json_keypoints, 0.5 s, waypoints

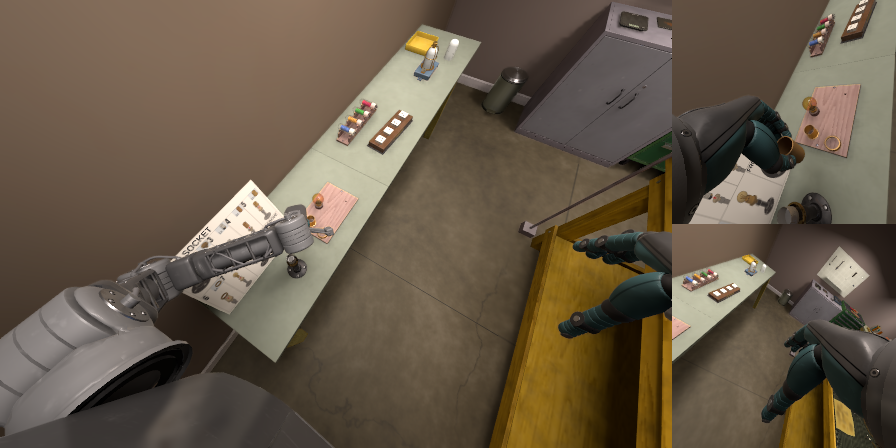R 420 -185 1467, 0 0 -100, 100 0 0, 96, tips 15 -12 123, 21 106 124, 4 106 125, -13 107 122. L 399 295 1076, -1 0 -100, -66 -75 0, 25, tips 15 -25 124, 24 -66 126, 7 -65 125, -10 -42 57. Base. Camera 210 35 1747, 35 24 -91, 57 -82 0
{"right": {"points": [420.6, -184.5, 1586.5, 362.5, -184.6, 1466.6, 478.5, -184.5, 1466.4], "thumb": [14.9, -12.0, 123.1], "index": [21.1, 105.6, 124.2], "middle": [3.9, 106.3, 125.3], "ring": [-12.6, 106.7, 121.6]}, "left": {"points": [399.5, 294.4, 1196.1, 383.7, 277.9, 1076.1, 413.8, 311.9, 1076.1], "thumb": [15.0, -25.1, 124.4], "index": [23.6, -65.7, 125.7], "middle": [6.7, -65.5, 125.3], "ring": [-9.8, -42.0, 57.5]}, "base": [0.0, 0.0, 0.000]}

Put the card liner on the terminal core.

{"right": {"points": [421.0, -184.5, 1586.6, 362.9, -184.5, 1466.7, 478.9, -184.5, 1466.5]}, "left": {"points": [399.9, 294.5, 1196.3, 389.2, 283.6, 1076.3, 409.4, 306.5, 1076.3], "thumb": [15.9, -34.0, 122.7], "index": [23.0, -61.1, 124.7], "middle": [6.5, -60.9, 123.9], "ring": [-9.8, -41.2, 58.2]}, "base": [-103.7, -3.5, 0.003]}
